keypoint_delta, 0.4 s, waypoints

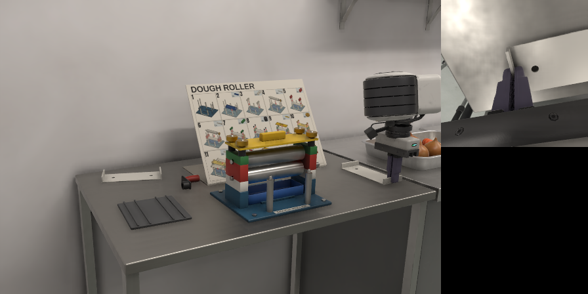R 482 379 1126, 0 100 0, -45 0 89, 3. Base. Camera 400, 0 25 97, 100 0 0

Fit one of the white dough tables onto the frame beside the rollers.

R476381486500499505499499494 B500500500
